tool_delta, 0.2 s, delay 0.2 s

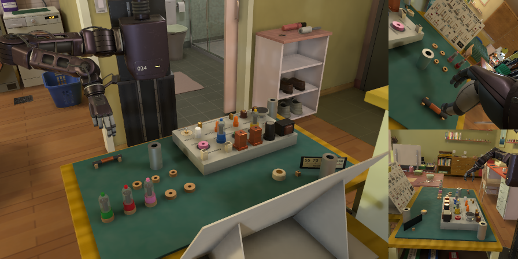R -295 501 916, 0 100 0, 46 0 -89, 45, tips 12 10 104, 20 68 105, 5 68 105, -8 34 55, -18 33 50. Base. Camera 640, -2 49 87, 100 4 0

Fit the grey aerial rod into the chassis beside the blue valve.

R476488566500500500501t500499500i500500500m500499500r500500500l500500500 B500500500
